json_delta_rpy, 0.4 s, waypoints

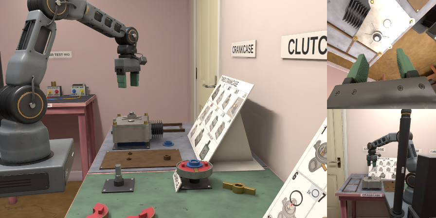R 398 287 236, 0 0 -100, -74 -67 0, 60. Base. Camera 315 -974 354, 17 97 -17, 98 -18 -2

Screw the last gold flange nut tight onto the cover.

{"done": true}
